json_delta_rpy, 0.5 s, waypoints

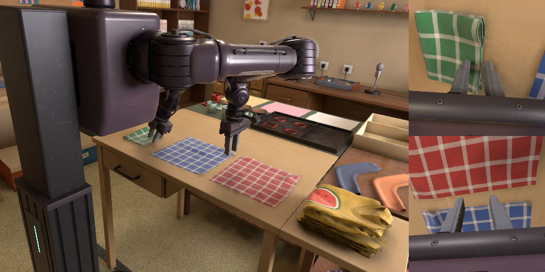R 470 -150 862, 0 0 -100, -100 0 0, 36. L 427 223 807, 3 45 -89, 0 -89 -45, 20. Base. Camera -388 -655 1332, 74 55 -39, 61 -79 6

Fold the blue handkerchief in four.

{"right": {"position": {"x": 0.2, "y": -0.1, "z": -0.1}, "rotation": {"roll": -0.1, "pitch": 0.0, "yaw": 0.0}}, "left": {"position": {"x": 0.5, "y": -22.9, "z": 8.0}, "rotation": {"roll": -8.7, "pitch": 1.1, "yaw": 0.2}}, "base": {"forward": 0.0, "left": -0.1, "turn_left": 0.0}}
